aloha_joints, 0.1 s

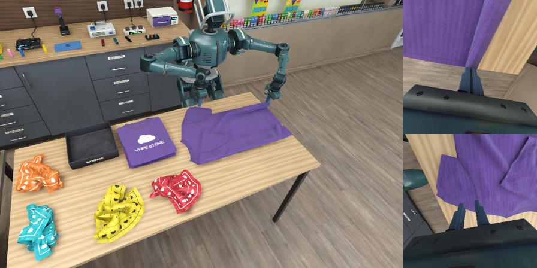R joints 111 60 -109 124 -82 84 -27, 370 -235 143, 0 -1 -100, 100 -2 0, 23. L joints 91 48 -99 92 97 -89 -47, 464 255 81, -16 0 -99, -99 2 16, 3. Torso joints 354. Base. Camera 1427 -804 1102, -60 35 -72, 44 89 6
[1.583, 0.841, -1.723, 1.614, 1.686, -1.549, -0.826, 0.03, 1.932, 1.046, -1.909, 2.169, -1.439, 1.458, -0.466, 0.21, 0.354, 0.000, 0.000, 0.000]

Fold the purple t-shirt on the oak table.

[1.583, 0.841, -1.723, 1.614, 1.685, -1.549, -0.826, 0.06, 1.899, 1.079, -1.929, 2.271, -1.500, 1.426, -0.391, 0.29, 0.354, 0.000, 0.000, 0.000]
